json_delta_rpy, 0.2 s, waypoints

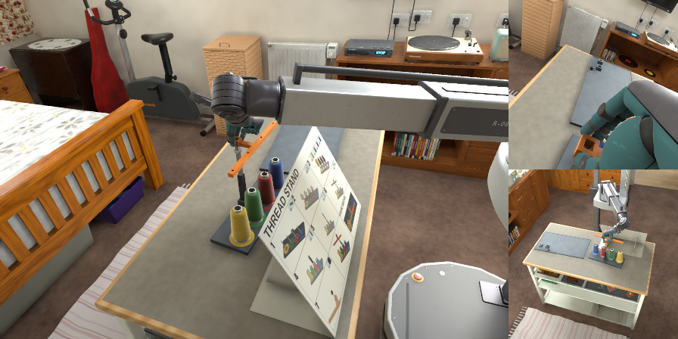R 797 185 256, 30 -8 -95, -13 -99 5, 17, tips 15 31 122, 24 63 123, 7 63 123, -8 29 64, -17 31 56. Base. Camera 456 864 703, 32 -74 -59, -93 -35 -8

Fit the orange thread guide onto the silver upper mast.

{"arm": {"position": {"x": -0.3, "y": 0.1, "z": -3.0}, "rotation": {"roll": 0.1, "pitch": -0.1, "yaw": -0.1}, "grip": 0.02, "thumb": {"thumb_x": 2.0, "thumb_y": 17.2, "thumb_z": -6.1}, "index": {"index_x": -1.9, "index_y": -9.3, "index_z": -2.5}, "middle": {"middle_x": -0.8, "middle_y": -9.4, "middle_z": -4.0}, "ring": {"ring_x": -0.7, "ring_y": 0.5, "ring_z": -1.4}, "little": {"little_x": 0.6, "little_y": 0.0, "little_z": 0.7}}, "base": {"forward": 0.0, "left": 0.3, "turn_left": 0.0}}
